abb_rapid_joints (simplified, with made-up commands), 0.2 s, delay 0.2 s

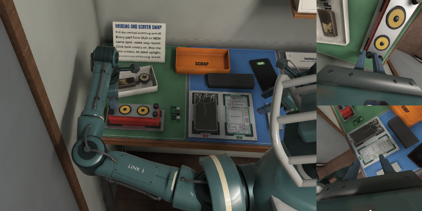R joints 125 44 -103 134 -83 50 35, 349 -29 136, 30 51 -81, 86 -51 -1, 57. L joints 91 64 -78 82 88 -102 -76, 488 433 70, 1 0 -100, -100 6 -1, 21. Torso joints 284. Base. Camera -308 417 1010, 62 -11 -77, -17 -98 0
T_ROB_R: MoveAbsJ [125.1,43.9,-103.1,134.4,-83.3,50.2,34.9], v10, fine, tool0;
T_ROB_R: g_MoveTo 57.0;
T_ROB_L: MoveAbsJ [91.1,64.5,-78.4,81.7,88.5,-102.2,-76.4], v10, fine, tool0;
T_ROB_L: g_MoveTo 21.3;
Set_torso [283.6];
Set_base [0.0,0.0,0.0];

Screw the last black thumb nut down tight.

T_ROB_R: MoveAbsJ [124.9,43.9,-103.4,134.5,-83.8,50.0,35.1], v10, fine, tool0;
T_ROB_L: MoveAbsJ [90.3,64.3,-77.7,81.6,88.2,-102.3,-24.4], v20, fine, tool0;
Set_torso [285.8];
